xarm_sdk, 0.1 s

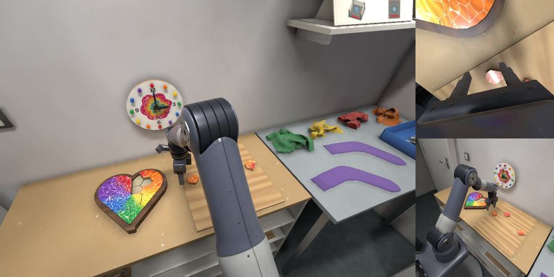R 566 50 70, 0 1 -100, 96 -27 -1, 68. Base. Camera 22 125 709, 73 -26 -63, -34 -94 0
arm.set_servo_cartesian([566.2, 49.9, 70.1, -179.6, -0.2, 74.4])
arm.set_gripper_position(522)
base.move(0.0, 0.0, 0.0)

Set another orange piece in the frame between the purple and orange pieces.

arm.set_servo_cartesian([564.8, -15.7, 70.4, -179.6, 0.3, 68.9])
base.move(0.0, -0.1, 0.0)
